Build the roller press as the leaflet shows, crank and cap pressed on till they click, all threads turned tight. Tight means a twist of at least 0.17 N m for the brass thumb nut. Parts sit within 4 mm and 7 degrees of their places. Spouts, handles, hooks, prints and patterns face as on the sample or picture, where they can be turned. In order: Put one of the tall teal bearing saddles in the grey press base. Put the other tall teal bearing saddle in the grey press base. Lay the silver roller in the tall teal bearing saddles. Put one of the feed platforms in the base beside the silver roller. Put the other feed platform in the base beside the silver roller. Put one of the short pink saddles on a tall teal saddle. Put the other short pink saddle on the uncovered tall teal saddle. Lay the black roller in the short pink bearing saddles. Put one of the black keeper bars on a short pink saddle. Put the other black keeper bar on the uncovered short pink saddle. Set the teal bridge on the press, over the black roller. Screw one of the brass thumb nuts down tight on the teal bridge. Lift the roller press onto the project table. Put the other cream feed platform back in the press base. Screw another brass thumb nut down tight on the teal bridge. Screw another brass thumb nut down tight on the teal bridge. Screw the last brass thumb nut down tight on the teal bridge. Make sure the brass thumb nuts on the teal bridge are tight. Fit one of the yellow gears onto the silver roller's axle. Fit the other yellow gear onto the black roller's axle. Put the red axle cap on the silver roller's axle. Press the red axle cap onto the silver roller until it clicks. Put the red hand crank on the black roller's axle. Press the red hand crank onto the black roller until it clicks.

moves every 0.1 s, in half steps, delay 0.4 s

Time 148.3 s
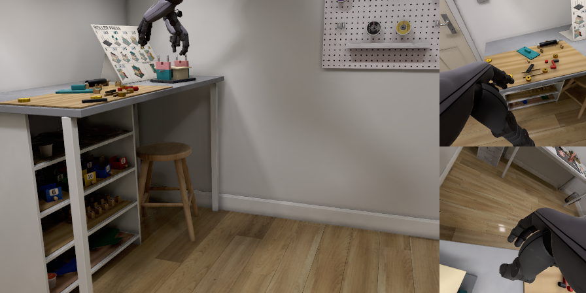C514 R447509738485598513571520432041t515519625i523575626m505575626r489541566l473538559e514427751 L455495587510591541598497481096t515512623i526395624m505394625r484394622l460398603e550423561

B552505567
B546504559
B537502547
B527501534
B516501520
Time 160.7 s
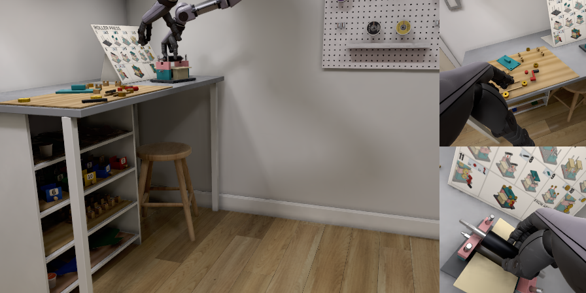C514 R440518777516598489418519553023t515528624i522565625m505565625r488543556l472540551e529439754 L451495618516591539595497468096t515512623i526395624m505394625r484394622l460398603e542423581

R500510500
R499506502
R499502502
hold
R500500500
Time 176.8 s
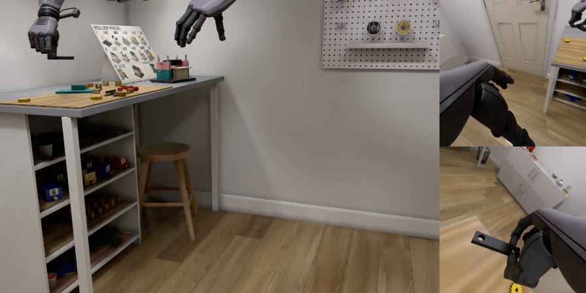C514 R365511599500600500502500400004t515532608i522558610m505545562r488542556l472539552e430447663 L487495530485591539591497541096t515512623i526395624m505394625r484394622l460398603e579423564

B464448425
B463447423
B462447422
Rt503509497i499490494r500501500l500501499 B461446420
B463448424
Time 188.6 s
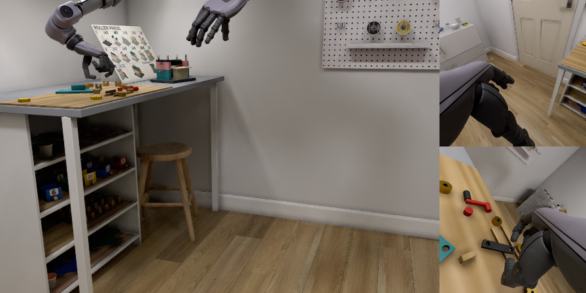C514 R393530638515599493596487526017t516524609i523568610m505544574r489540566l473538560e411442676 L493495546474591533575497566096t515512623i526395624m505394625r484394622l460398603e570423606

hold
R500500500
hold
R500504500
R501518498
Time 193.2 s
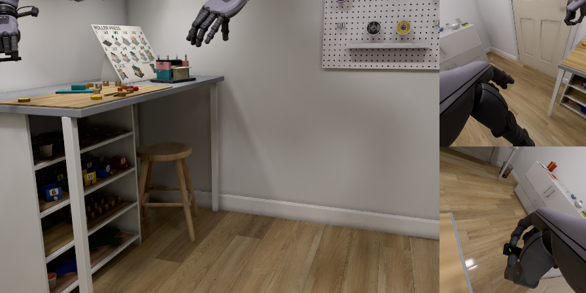C514 R348511570500600500531500405004t514531608i522556609m505545563r488543556l472540550e394448648 L493495546474591533575497566096t515512623i526395624m505394625r484394622l460398603e570423606

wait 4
B499500498
B494497492
B487494483
B480491473
B474488464
B468486456
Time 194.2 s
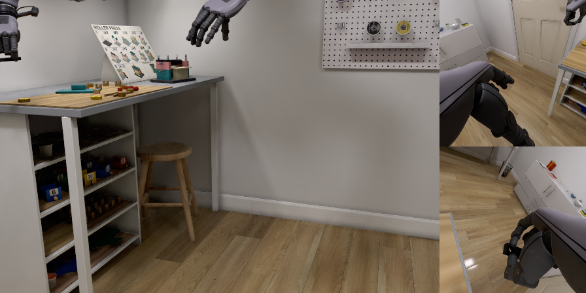C514 R348511571500600500531500405004t515531608i522556610m505545562r488543556l472540550e394448648 L493495546474591533575497566096t515512623i526395624m505394625r484394622l460398603e570423606

B462484448
B457482441
B452480433
B448479428
B445478424
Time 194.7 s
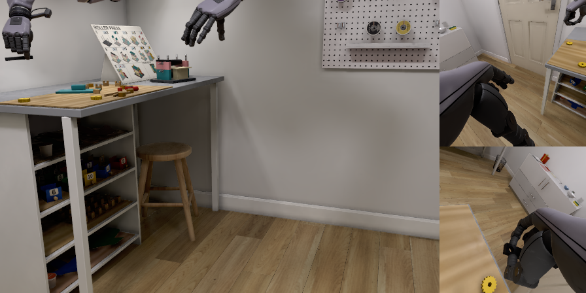C514 R347511597500600500520500402004t515531608i522556610m505545562r488543556l472540550e402448669 L489495557478591536582497557096t515512623i526395624m505394625r484394622l460398603e572423608

R503502499 B443477422
Rt504510496 B440476418
B440476419
B440476418
B441477419
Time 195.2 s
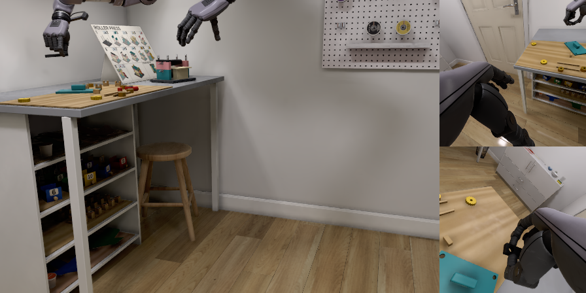C514 R357511656500600500496500400004t515531608i522556610m505545562r488543556l472540550e428448712 L484495582488591540593497536096t515512623i526395624m505394625r484394622l460398603e577423611

B442477421
B445478424
B448479429
B452481434
B456482440
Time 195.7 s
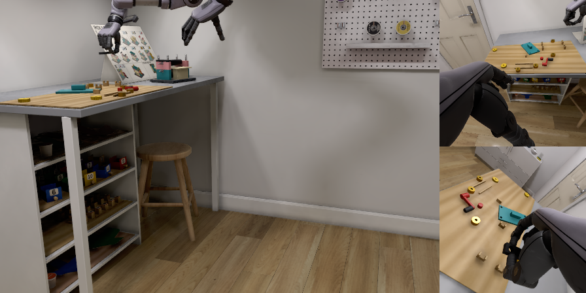C514 R388511723500600500466500406004t516531608i522556610m505545562r488543556l472540550e472448754 L487495614500591542600497506096t515512623i526395624m505394625r484394622l460398603e585423613

B463484448
B468486456
B474488464
B481491473
B487494482
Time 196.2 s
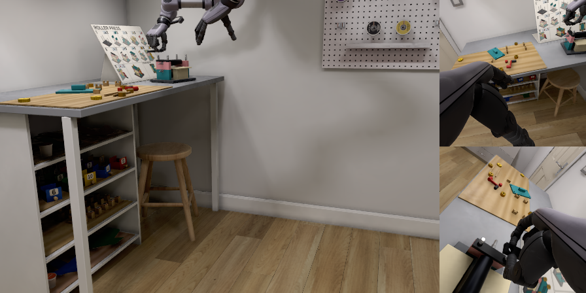C514 R430511769500600500443500418004t516531608i522556610m505545562r488543556l472540550e519448778 L498495639511591541598497480096t515512623i526395624m505394625r484394622l460398603e592423613

B494497491
hold
hold
hold
hold
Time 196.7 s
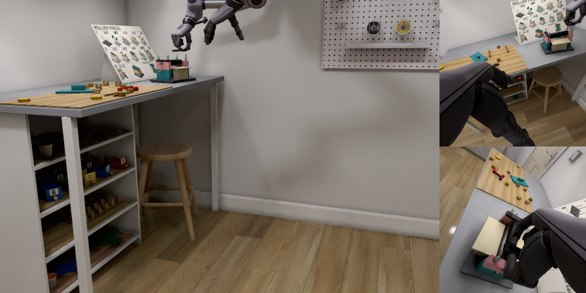C514 R454511787500600500433500426004t516531608i522556610m505545562r488543556l472540550e544448785 L505495650516591539595497468096t515512623i526395624m505394625r484394622l460398603e595423612

hold
R500506500500498500500
R500512500
R498510499500498500500
hold
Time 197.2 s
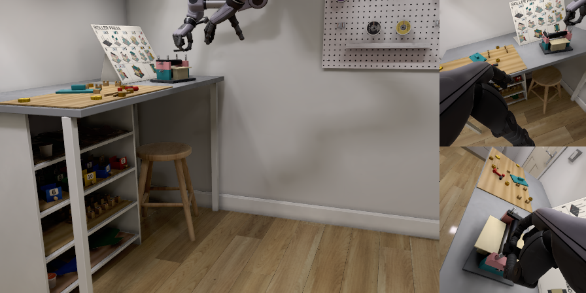C514 R454511788500600500433500426004t516531608i522556610m505545562r488543556l472540550e544448785 L505495650516591539594497467096t515512623i526395624m505394625r484394622l460398603e595423612

hold
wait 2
R502504501497506505500
R504508502497510510500
R504510502498508508500
R502510501498504504500
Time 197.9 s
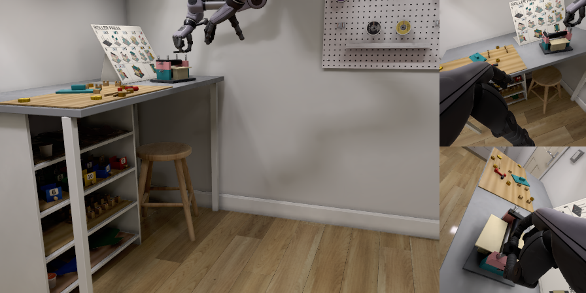C514 R454513788500600500434500425004t516531608i522556610m505545562r488543556l472540550e543448785 L505495650516591539594497467096t515512623i526395624m505394625r484394622l460398603e595423612

R500510500499502502500
R500512500
R500512500
R500514500
R501512498
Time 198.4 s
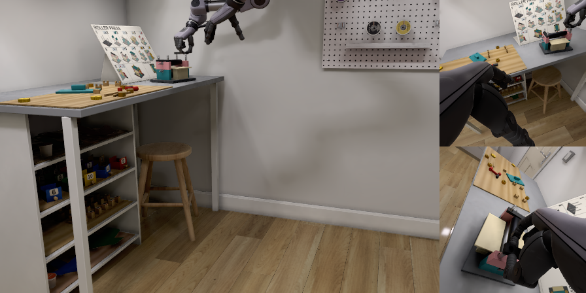C514 R454515788495600499430496429004t516531608i522556610m505545562r488543556l472540550e546448785 L505495650516591539594497467096t515512623i526395624m505394625r484394622l460398603e595423612

R501512498
R502512501
R502512501
R501500498
hold
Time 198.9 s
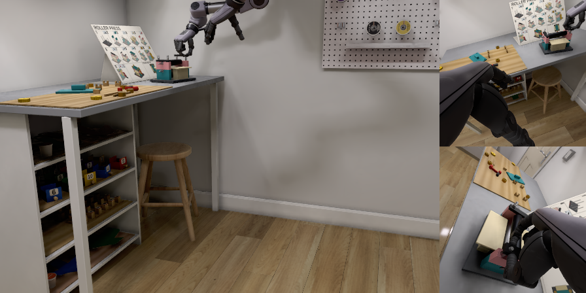C514 R454518788495600499430495429004t516531608i522556610m505545562r488543556l472540550e545449784 L505495650516591539594497467096t515512623i526395624m505394625r484394622l460398603e595423612

hold
hold
hold
hold
hold
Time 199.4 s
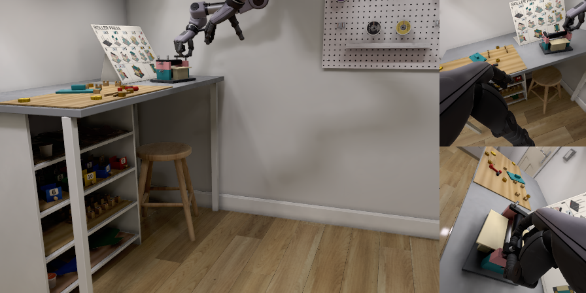C514 R454519788495600499430495429004t516531608i522556610m505545562r488543556l472540550e545449784 L505495650516591539594497467096t515512623i526395624m505394625r484394622l460398603e595423612

R500498500
R499496502
hold
R500502500
R500506500
R500510500
R500512500
R500512500
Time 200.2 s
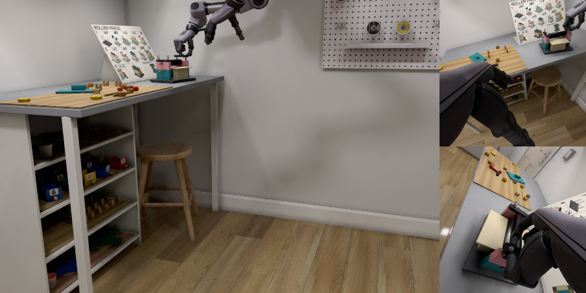C514 R454518788495600499430495429004t516531608i522556610m505545562r488543556l472540550e545449784 L505495650516591539594497467096t515512623i526395624m505394625r484394622l460398603e595423612

R498510499
R498510499
R500508500
hold
hold
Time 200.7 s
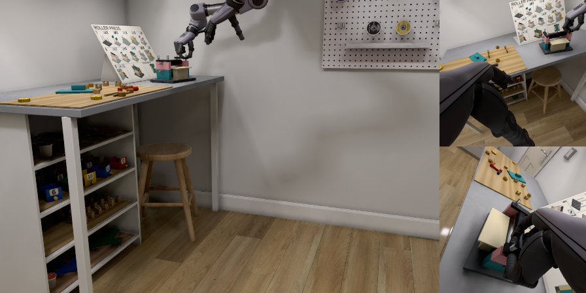C514 R454521788495600499430495429004t516531608i522556610m505545562r488543556l472540550e544449783 L505495650516591539594497467096t515512623i526395624m505394625r484394622l460398603e595423612

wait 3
R501500503
hold
hold
R500500500t501509496i499491495
Rt501504499i500496498
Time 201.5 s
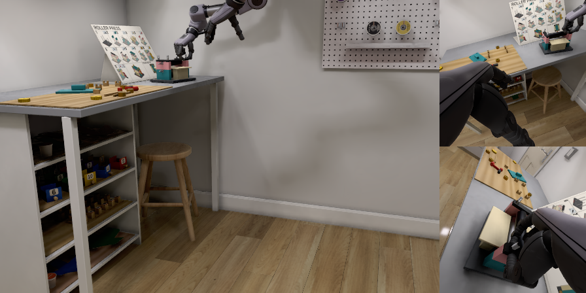C514 R454522788495600499430495429004t516531608i522556610m505545562r488543556l472540550e543449783 L505495650516591539594497467096t515512623i526395624m505394625r484394622l460398603e595423612

Rt501500500i500500501
Rt501499500i500501500
hold
Rt500499499i500501499
Rt500498500i500502500
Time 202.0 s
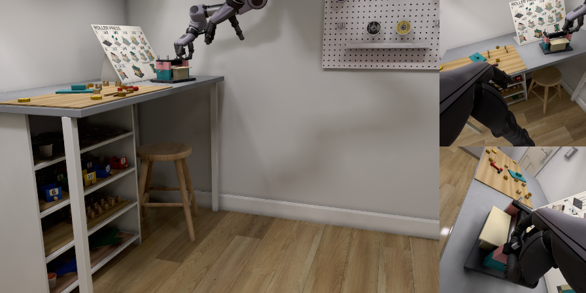C514 R454522788495600499430495429005t516531608i522557610m505545562r488543556l472540550e543449783 L505495650516591539594497467096t515512623i526395624m505394625r484394622l460398603e595423612

Rt500494501i501506500m500500502r500499502l500499501
Rt500492501i501511500m500499506r500499505l500499504
Rt500496500i501508499m500499508r500499505l500499505
Rm500499507r500499506l500499505
Rt500502500m500500505r500499505l500499504
Rm500500504r500499504l500499504
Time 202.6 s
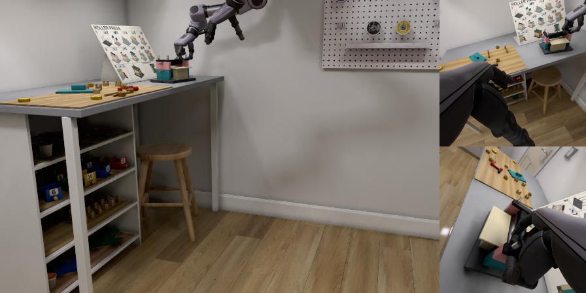C514 R454522788495600499430495429013t516525608i522563610m505545564r488542557l472540551e543449783 L505495650516591539594497467096t515512623i526395624m505394625r484394622l460398603e595423612

hold
Ri500500501r500500501
Rr500500501
R500498500
R500484500
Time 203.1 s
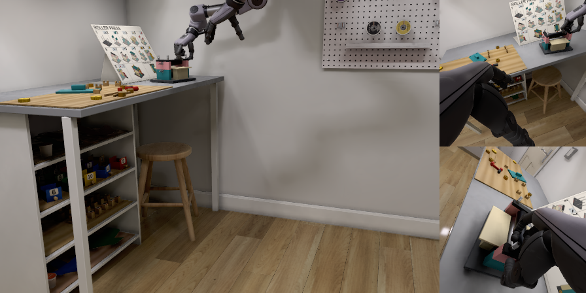C514 R454522788495600499430495429017t516524608i523569609m505543573r489540565l473538559e543449783 L505495650516591539594497467096t515512623i526395624m505394625r484394622l460398603e595423612

R500464500
R500452500
R500450500
R500458500
R500472500
R500486500
R500494500
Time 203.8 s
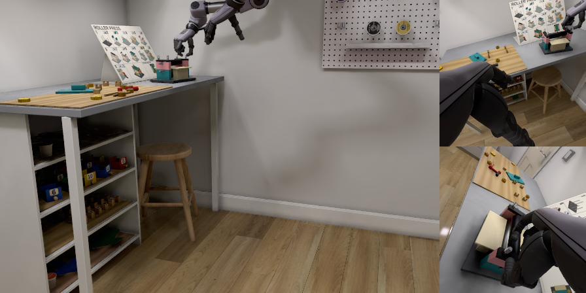C514 R454516788495600499430496429017t516524608i523569610m505543574r489540566l473538559e546448785 L505495650516591539594497467096t515512623i526395624m505394625r484394622l460398603e595423612

hold
hold
hold
Rt499499502i500502503m500500502
Rt499492510i501511512m500502516
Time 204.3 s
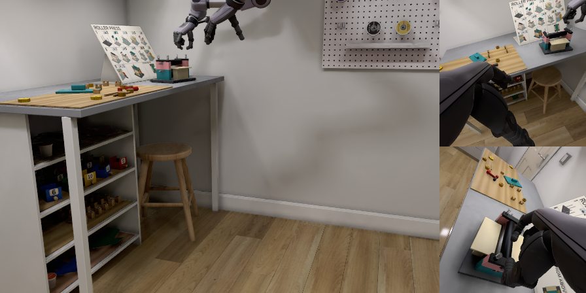C514 R454509788495600499430495429017t516524608i523569610m505543574r489540566l473538559e548447787 L505495650516591539594497467096t515512623i526395624m505394625r484394622l460398603e595423612

Rt499479515i502524515m500515536
Rt500470512i502527510m500547545
Rt500474504i502520502m500558531
Rm500541513
Rt500494499i501506499m500521501
Rt500497499
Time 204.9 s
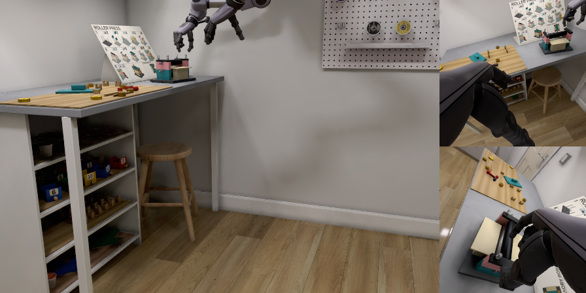C514 R454509788495600499430495429045t515509622i524589625m505551603r489540566l473538559e548447787 L505495650516591539594497467096t515512623i526395624m505394625r484394622l460398603e595423612

hold
hold
hold
R500490500t500507502i500495501m500499500
R500482500t500511502i499492501m500495500
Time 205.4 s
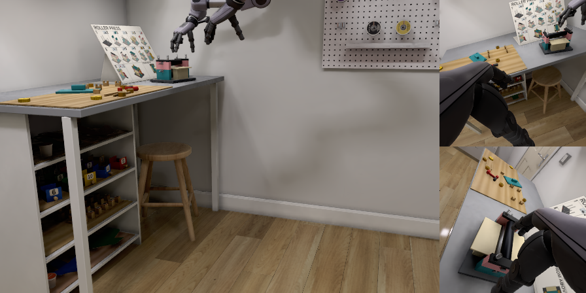C514 R454509788495600499430495429096t515488623i526606624m505605625r489540566l473538559e548447787 L505495650516591539594497467096t515512623i526395624m505394625r484394622l460398603e595423612

R502486501t500513501i499490501m500492500
Rt500512500i499490500m500490500
Rt500511500i499490500m500490500
Rt500510500i499490500m500489500
Rt500511500i499490500m500489500
Rt500511500i499490500m500489500
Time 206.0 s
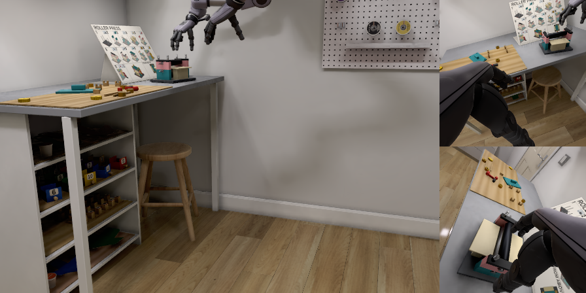C514 R454506788495600499430495429086t515498625i525597625m505601625r489540566l473538559e549447788 L505495650516591539594497467096t515512623i526395624m505394625r484394622l460398603e595423612

Rt500511500i499489500m500489500
Ri499490500m500489500 B501500501
Rt500502500i500495500m500493500 B505501507
Rt500502500i500497500m500495500 B513502518
Ri500498500m500499500 B522503530
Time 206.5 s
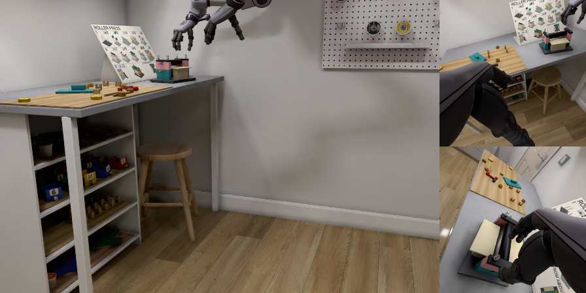C514 R454506788495600499430495429052t515515624i524581625m505584625r489540566l473538559e549447788 L505495650516591539594497467096t515512623i526395624m505394625r484394622l460398603e595423612

Rt500499500i500499500 B530505541
Rt501500500m500499500 B537507551
Rt500501500m500498500 B543508559
B548509565
B553511572
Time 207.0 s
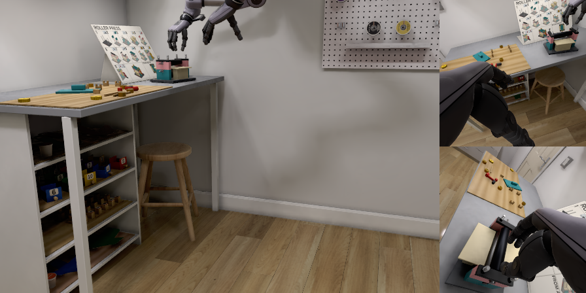C514 R445506783495600498433495426034t515523625i523571626m505572625r489540566l473538559e539447788 L502495648514591540596497472096t515512623i526395624m505394625r484394622l460398603e594423614

B555511575
B556512578
B558512581
B558512580
B554511575
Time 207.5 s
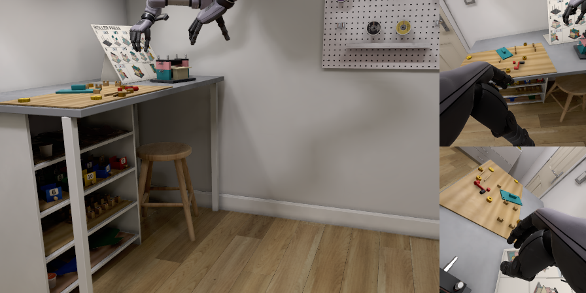C514 R403506754495600497452496413032t515523625i523571626m505571625r489540566l473538559e494447780 L490495635505591542600497494096t515512623i526395624m505394625r484394622l460398603e587423623

B551511570
B548510567
B542508558
B537506551
B530505541
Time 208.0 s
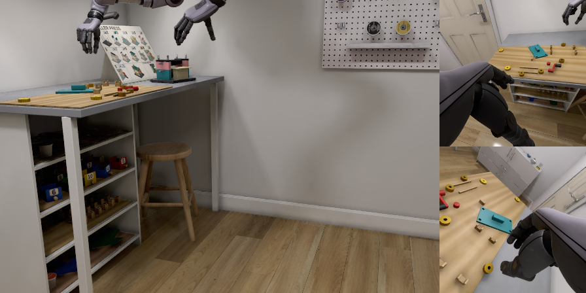C514 R362506705496600496479496402032t515523625i523571626m505571625r489540566l473538559e442447755 L479495615492591541597497523096t515512623i526395624m505394625r484394622l460398603e575423631

B522504529
B513502518
hold
hold
hold
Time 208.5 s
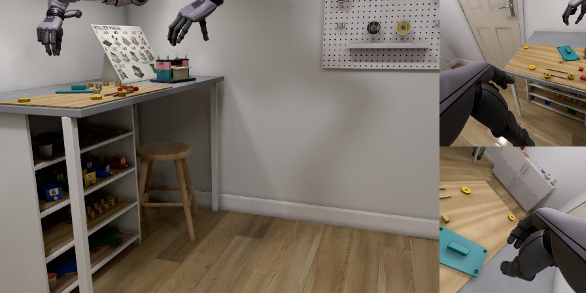C514 R342506662497600496500496400032t515523625i523571626m505571625r489540566l473538559e409447728 L475495599484591539590497543096t515512623i526395624m505394625r484394622l460398603e566423635

hold
hold
hold
R516510503
R536524509503498499500
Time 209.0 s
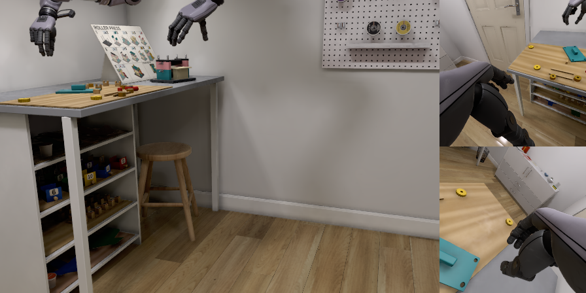C514 R340506656498600495503496400032t515523625i523571626m505571625r489540566l473538559e405447724 L475495597483591538589497546096t515512623i526395624m505394625r484394622l460398603e564423636

R556544514504494497500
R564558516504494497500
R565562518504494497500
R562556515503496499500
R549546513503496499500
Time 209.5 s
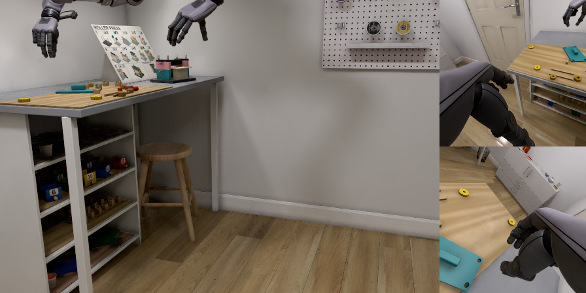C514 R343509657498600496503496400032t515523625i523571626m505571625r489540566l473538559e408447725 L475495597483591538589497546096t515512623i526395624m505394625r484394622l460398603e564423636

R538538510
R523528507503498499500
R513518504
R504508500
hold
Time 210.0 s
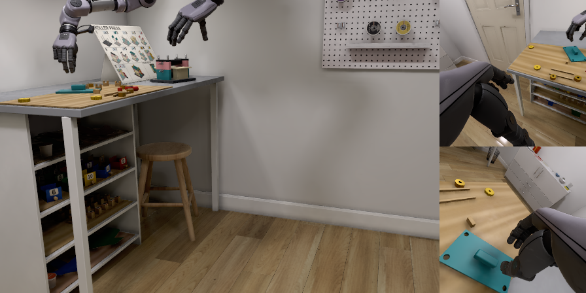C514 R359523661500600499508499400032t515523625i523571626m505571625r489540566l473538559e420450725 L475495597483591538589497546096t515512623i526395624m505394625r484394622l460398603e564423636

hold
R500500500
R500504500
R500516500
R498530499
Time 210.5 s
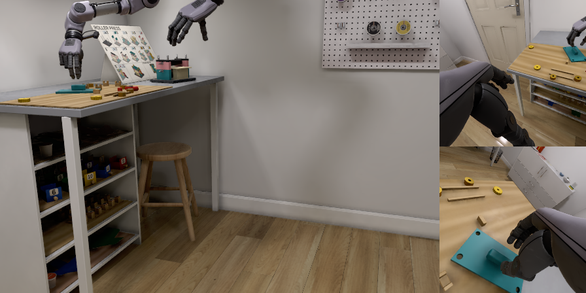C514 R363528662500600500509500400032t515523625i523571626m505571625r489540566l473538559e422450724 L475495597483591538589497546096t515512623i526395624m505394625r484394622l460398603e564423636

R500538500
R499538502t500502500i500498500m500498500
R500530500t500505500i499494500m500495500
R500520500t500505500m500495500
Rt500505500i499494500m500495500
Rt500505500i499494500m500495500
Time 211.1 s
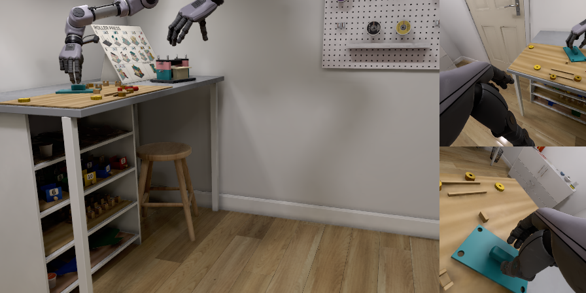C514 R363533662500600500509500400032t515523625i523571626m505571625r489540566l473538559e421451721 L475495597483591538589497546096t515512623i526395624m505394625r484394622l460398603e564423636

Rt500504500i499494500m500495500
Rt500505500i499494500m500495500
Rt500500499i500499500m500495500
R500502500500498500500t500505499i500496499m500498499
Rt502517495i499491497m500494497r500500498l500500498
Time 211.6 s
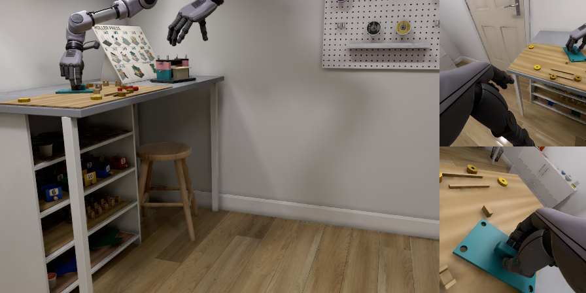C514 R362538662500600500509500400018t515530625i522562626m505564625r489540566l473538559e420452719 L475495597483591538589497546096t515512623i526395624m505394625r484394622l460398603e564423636

R500500500t503527490i499486495m500490495r500500497
R500496500t503529488i499485494m500488494r500500497l500500497
R500478500t504529488i499483494m500487494r500500497
R503454504500498500500i499483493r500500497l500500498
R518438518500486500500r500500497l500500498
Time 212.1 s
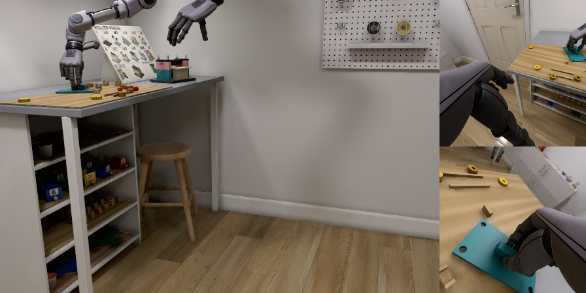C514 R362538662500600500510500400012t515532625i521559626m505559625r489540566l473538559e420452718 L475495597483591538589497546096t515512623i526395624m505394625r484394622l460398603e564423636

R539434535500470500500r500500497l500500498
R557444552500454500500
R569454563498444499500r500501497l500501498
R576460568499438497500
R577462569501436498500
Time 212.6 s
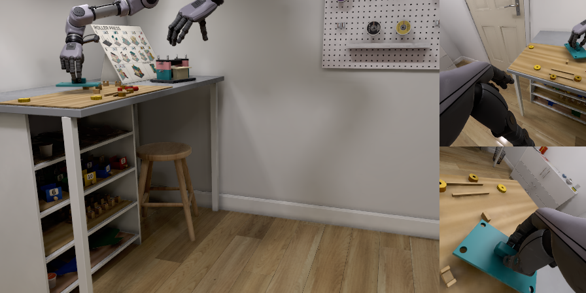C514 R364530663500600500514500401011t514533624i521559626m505559625r489540560l473538555e422450724 L475495597483591538589497546096t515512623i526395624m505394625r484394622l460398603e564423636

R576462568501436498500r500501499l500501498
R577462569501436498500
R577464569501438498500
R577462569501438498500
R571464564501442498500
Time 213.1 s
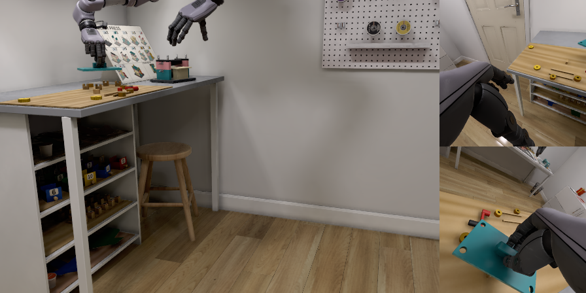C514 R382517680499600500560500420011t514533624i521559626m505559625r488541557l473539553e425441743 L475495597483591539589497546096t515512623i526395624m505394625r484394622l460398603e564423636

R563470558501448498500
R552478548499456497500
R541484538501466498500
R531490528500474500500
R522496520500484500500
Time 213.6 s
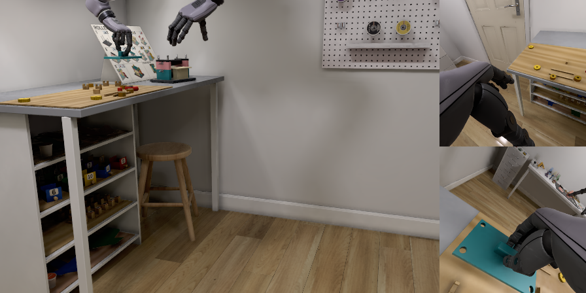C514 R402507698499600500594501465011t514533624i521559626m505559625r488542556l472540551e431431757 L475495597483591539589497546096t515512623i526395624m505394625r484394622l460398603e564423636

R509500509501492498500
hold
hold
hold
B499499499
